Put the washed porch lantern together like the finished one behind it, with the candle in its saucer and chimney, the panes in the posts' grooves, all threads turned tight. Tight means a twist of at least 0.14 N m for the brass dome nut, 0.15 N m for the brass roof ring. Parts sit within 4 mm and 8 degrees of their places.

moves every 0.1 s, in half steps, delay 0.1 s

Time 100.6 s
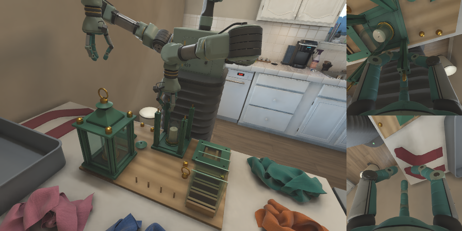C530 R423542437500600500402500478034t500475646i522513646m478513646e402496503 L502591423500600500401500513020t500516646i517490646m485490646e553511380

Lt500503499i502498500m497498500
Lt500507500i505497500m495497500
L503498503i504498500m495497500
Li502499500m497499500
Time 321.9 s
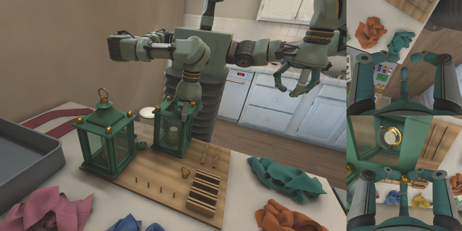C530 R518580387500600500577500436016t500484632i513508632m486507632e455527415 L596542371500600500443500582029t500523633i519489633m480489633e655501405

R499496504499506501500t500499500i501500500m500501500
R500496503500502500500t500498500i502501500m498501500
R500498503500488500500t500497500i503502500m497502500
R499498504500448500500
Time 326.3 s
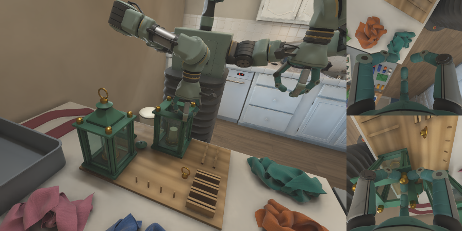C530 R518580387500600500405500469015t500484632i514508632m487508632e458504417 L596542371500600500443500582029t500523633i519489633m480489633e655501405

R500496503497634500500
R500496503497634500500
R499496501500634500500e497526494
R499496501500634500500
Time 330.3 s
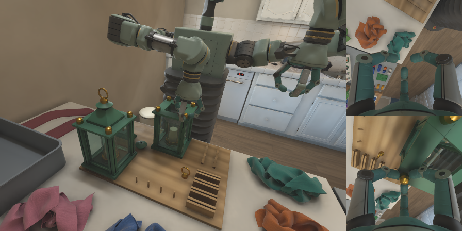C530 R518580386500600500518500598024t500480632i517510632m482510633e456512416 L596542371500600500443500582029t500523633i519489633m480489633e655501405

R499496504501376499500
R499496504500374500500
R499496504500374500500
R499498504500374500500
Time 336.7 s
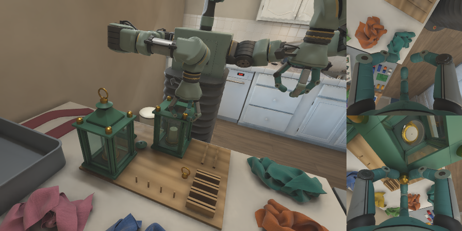C530 R518581387500600500596500526024t500480632i517510632m482510632e454519416 L596542371500600500443500582029t500523633i519489633m480489633e655501405

R499496501500368500500e504478501
R500498503500368500500
R500496503500368500500
R499498504501370501500
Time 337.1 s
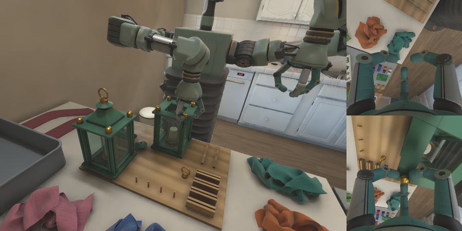C530 R518581386500600500546500589024t500480633i517510632m482510632e455514416 L596542371500600500443500582029t500523633i519489633m480489633e655501405

R499496504500370500500
R497498503500370500500
R497498503500368500500
R499498501500368500500
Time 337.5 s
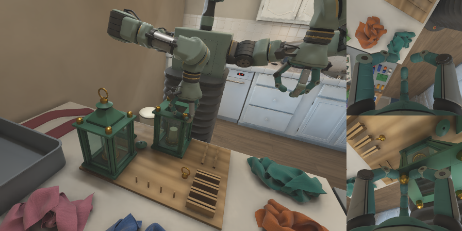C530 R518581387500600500457500590024t500480633i517510632m482510632e456509417 L596542371500600500443500582029t500523633i519489633m480489633e655501405

R500498503500368500500
R499496504500370500500
R499496504500368500500
R497498503500368500500
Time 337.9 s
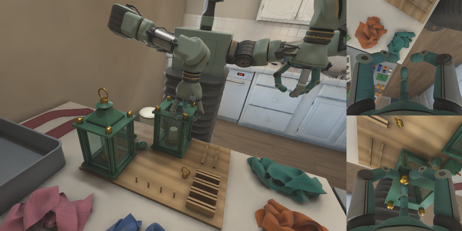C530 R518581387500600500408500540024t500480633i517510632m482510632e457506417 L596542371500600500443500582029t500523633i519489633m480489633e655501405

R499498501500368500500
R499498501500370500500
R500498503500370500500
R499496504500368500500
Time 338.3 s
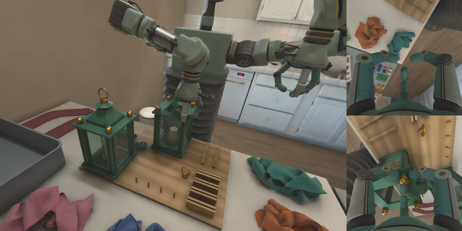C530 R518581386500600499409500460024t500480633i517510632m482510632e458503418 L596542371500600500443500582029t500523633i519489633m480489633e655501405

R499496504501368501500
R497498503501368501500
R500498503500370500500t500505500i496498500m504498500
R499498501500370500500
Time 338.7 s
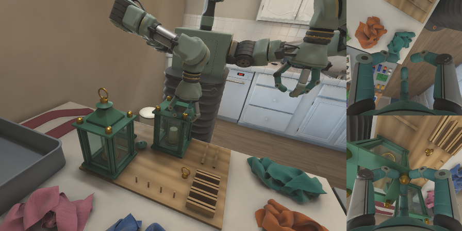C530 R518581387500600500468500405024t500480633i517510632m482510632e459501418 L596542371500600500443500582029t500523633i519489633m480489633e655501405

R499498504500376500500t500505500i496498500m504498500
R497498503500414500500t500499500i500499500m505498500
R497498503500464500500t500501499i498499499m502499499
R499498501500532500500t500503498i495497497m505498497
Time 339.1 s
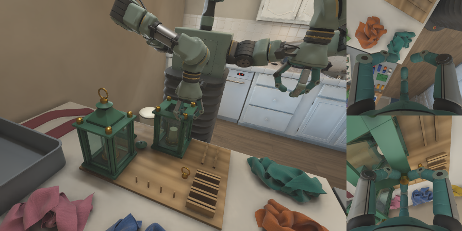C530 R518581387500600499533499406018t500483633i515508633m486508633e459499418 L596542371500600500443500582029t500523633i519489633m480489633e655501405

R500498503500586500500t500505497i494496496m505498496e498516496
R500496503500618500500
R499496504500628500500
R497496503500630500500i493498496m505496496
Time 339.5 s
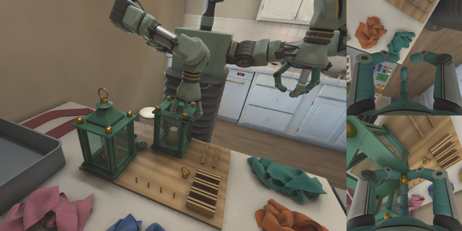C530 R518581387500600500473500404016t500484632i515507632m487508632e459502418 L596543371500600500443500582029t500523633i519489633m480489633e655501405

R500496503499630499500t500504497i492498495m506495495
R499496504499630499500t500505497i491498495
R499496504499630499500
R497496503500630500500i492497495
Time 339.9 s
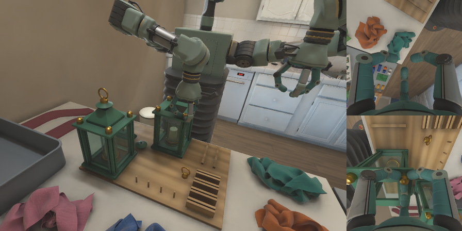C530 R518581387500600500416500445015t500484632i514507632m486508632e458503418 L596542371500600500443500582029t500523633i519489633m480489633e655501405

R499496504500630500500
R499496504499630501500
R499496504499630501500
R499496504500628500500
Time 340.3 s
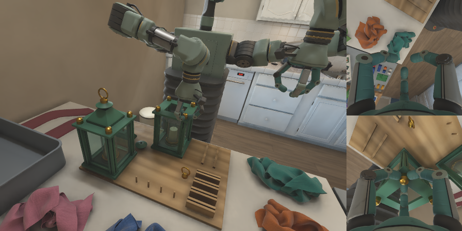C530 R518581387500600500405500533015t500484632i514507632m486507632e457506417 L596542371500600500443500582029t500523633i519489633m480489633e655501405

R499496504500630500500
R499496504499630499500
R500496503499630501500e497526494
R500494503500628500500
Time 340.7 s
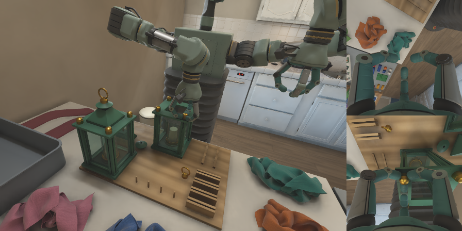C530 R518581387500600500450500586015t500484632i514507632m486507632e456508417 L596542371500600500443500582029t500523633i519489633m480489633e655501405

R500494503500630500500
R500496503499630499500
R500496503499630501500
R500496503499630501500
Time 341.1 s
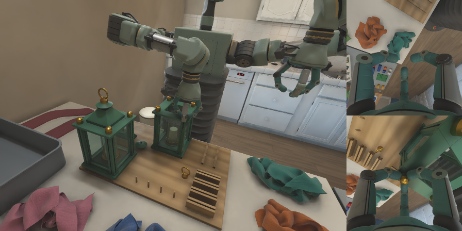C530 R518581387500600500537500593015t500484632i515506632m487509632e455514416 L596542371500600500443500582029t500523633i519489633m480489633e655501405

R500494503500630500500i491499495m506493495
R499496501500630500500t500503499i493501497m502493497
R497496503500622500500t500504498m502492497
R499496504500584500500t500504497i491500495m504494496
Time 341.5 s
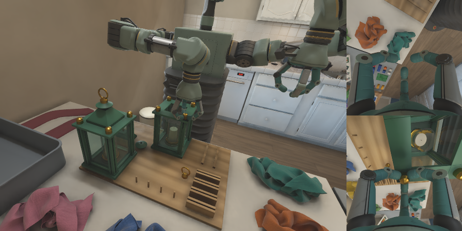C530 R518581387500600500593500538016t500484632i515507632m487508632e455518416 L596542371500600500443500582029t500523633i519489633m480489633e655501405

R499496504499542499500t500505497i490499495m506494495
hold
Ri493497496
hold
